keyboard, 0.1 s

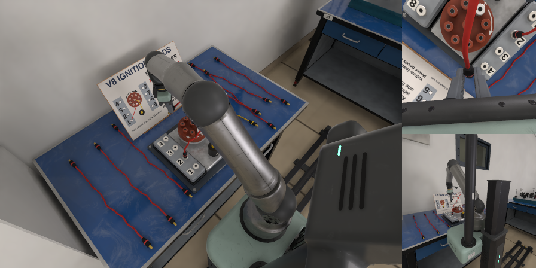R -122 746 641, 12 99 -2, 3 -3 -100, 15. Base. Camera 1768, 0 82 57, 100 0 0

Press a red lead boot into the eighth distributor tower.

> d17 f1 w3 e2 l4 x15
